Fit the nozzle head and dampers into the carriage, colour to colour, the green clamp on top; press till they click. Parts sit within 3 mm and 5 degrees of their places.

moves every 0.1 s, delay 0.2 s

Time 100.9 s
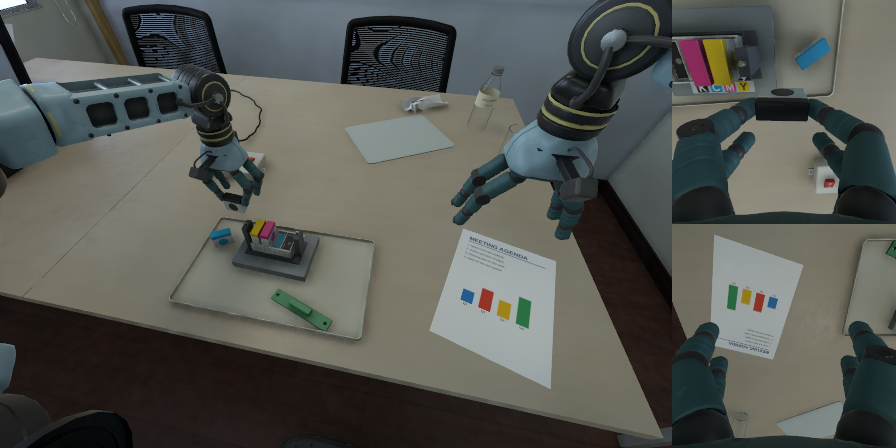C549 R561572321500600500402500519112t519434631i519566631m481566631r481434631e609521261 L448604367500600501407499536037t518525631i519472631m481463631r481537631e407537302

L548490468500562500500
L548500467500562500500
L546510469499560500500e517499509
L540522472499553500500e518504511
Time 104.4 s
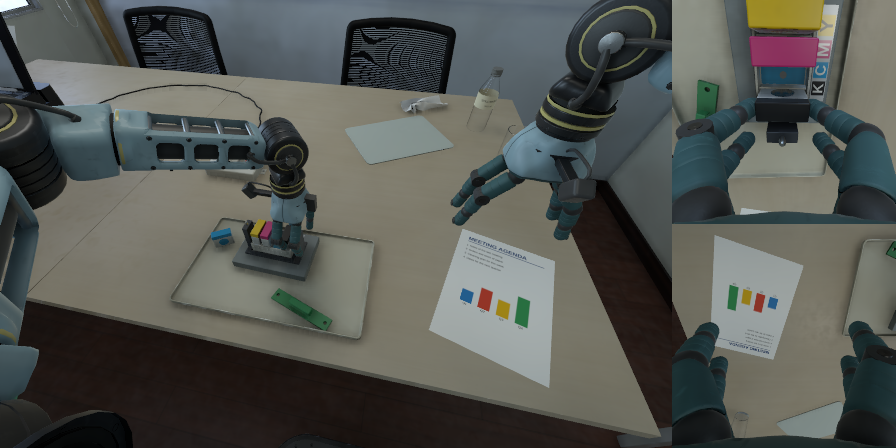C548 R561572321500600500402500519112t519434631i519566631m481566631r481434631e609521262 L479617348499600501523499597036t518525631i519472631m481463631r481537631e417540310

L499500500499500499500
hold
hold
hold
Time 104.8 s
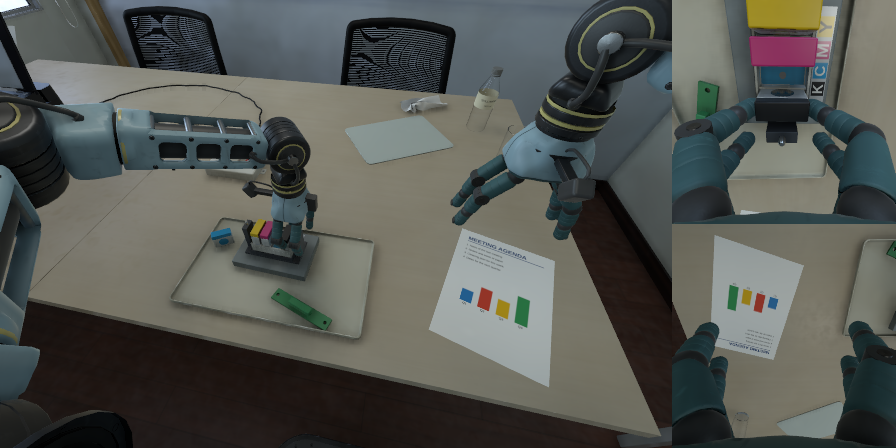C548 R561572321500600500402500519112t519434631i519566631m481566631r481434631e609521262 L479617348498600501523500597037t518525631i519472630m481463631r481537631e417540310

hold
Lt500477492i500538483
L499501498t500493498i500512497
L499500498t500501500i500499500m500499500r500501500
Lt500503500i500497500m500496500r500504500
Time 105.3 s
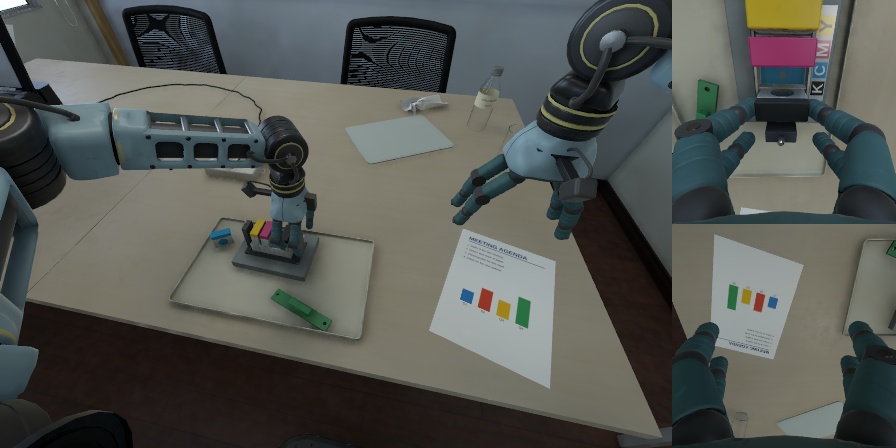C549 R561572321500600500402500519112t519434631i519566631m481566631r481434631e609521261 L479617347499600500522500597037t518525631i519472630m481463631r481537631e417540309

L500499499t500506500i500494500m500494500r500506500
L498496499500499499500t500512500i500491500m500496500r500504500
L491485502500491499500i500493500m500501500r500499500
L482473505500480500500t501506500m500503500r500497500
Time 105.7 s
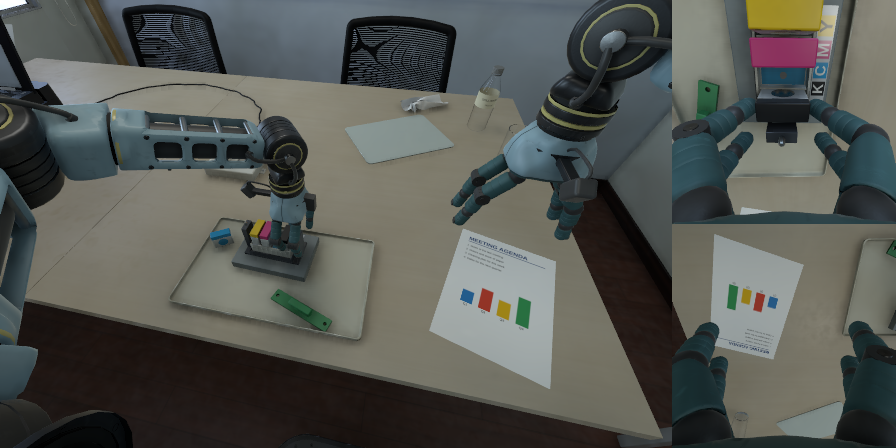C549 R561572321500600500402500519112t519434631i519566631m481566631r481434631e609521261 L479617347499600500523500597045t518529631i519468630m481460631r481540631e416540308

L470469508500464500500t501501500i500499500
L462472510499452500500r500498500
L456478512499443500500
L454483514499440500500e479494485
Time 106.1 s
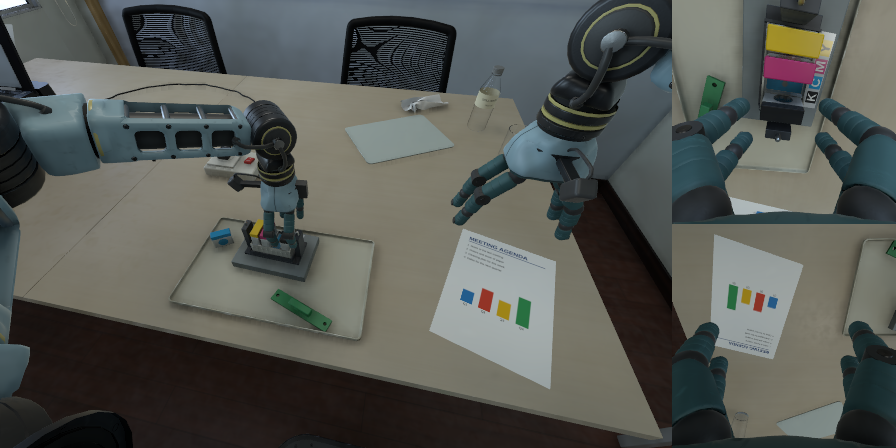C549 R561572321500600500402500519112t519434631i519566631m481566631r481434631e609521261 L474610349500600500503500600060t519539631i519462630m481461631r481539631e412537306

L453488514500439500500e480496485
L452492514500439500500e482498486
L452497514500439500500e484502488
L452503514500439500500e486505490
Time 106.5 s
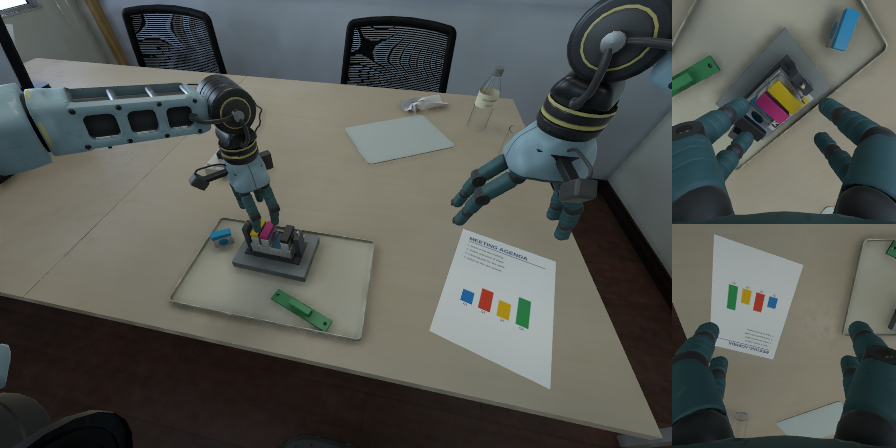C549 R561572321500600500402500519112t519434631i519566631m481566631r481434631e609521261 L459603353501600500438501579060t519538631i519462630m481461631r481539631e404536300

R500500499 L454512514500440500500e489508493
L457522513500441500500e492510496
L465534510500450501500e496511499
L474541507500462501500
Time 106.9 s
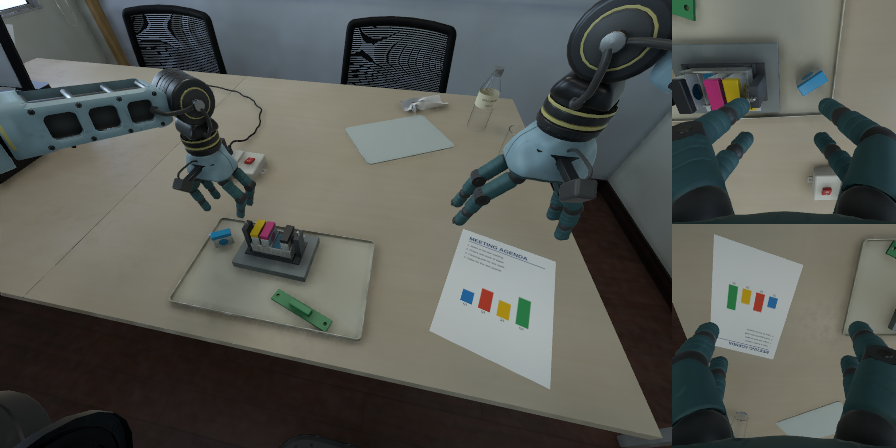C549 R561572321500600500402500519112t519434631i519566631m481566631r481434631e609521261 L442604358502600500402502517060t519538631i519462630m481461631r481538631e398537296

L485540503500477501500
L493532501500489500500e501516504
L498519499e501514504
Le499508500
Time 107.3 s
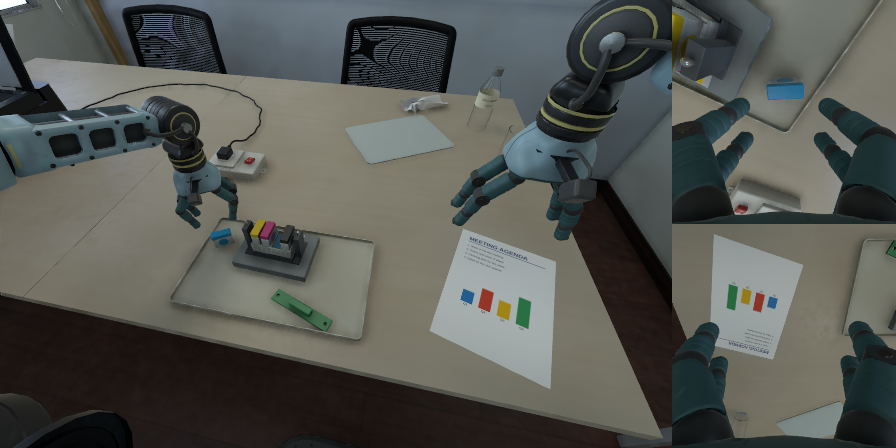C549 R561572321500600500402500519112t519434631i519566631m481566631r481434631e609521261 L432617362501600500405501467060t519538631i519462630m481461631r481538631e397541296

L501502499501500500500
L501499499
hold
L501500499
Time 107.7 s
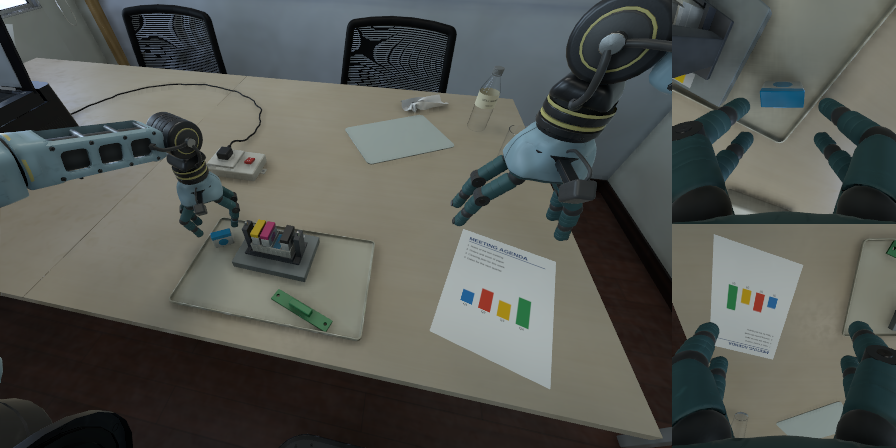C549 R561572321500600500402500519112t519434631i519566631m481566631r481434631e609521261 L431622362501600500407501464060t519538631i519462630m481461631r481538631e397544296

L501507499500500501500
L502514499
L502517499
L501515499500500501500
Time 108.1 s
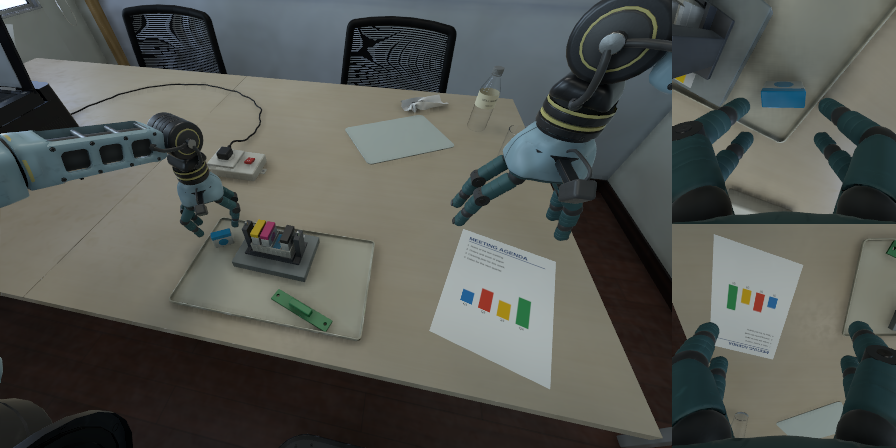C549 R561572321500600500402500519112t519434631i519566631m481566631r481434631e609521261 L431622362501600500407501464060t519538631i519462630m481461631r481538631e397545296

L500509499
hold
hold
hold
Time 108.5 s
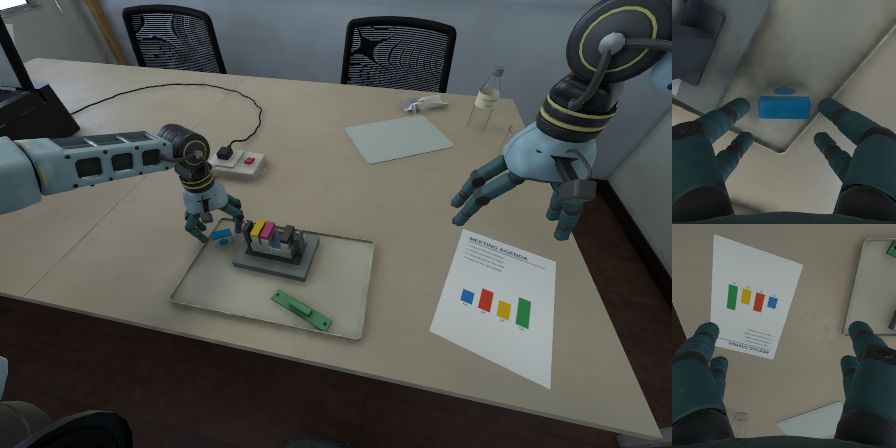C549 R561572321500600500402500519112t519434631i519566631m481566631r481434631e609521261 L432628362500600500407500464060t519538631i519462630m481461631r481538631e398546298

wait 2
Lt500488500i500512500m500512500r500488500
hold
Lt500488500i500512500m500512500r500488500
Lt500490500i500511500m500512500r500488500
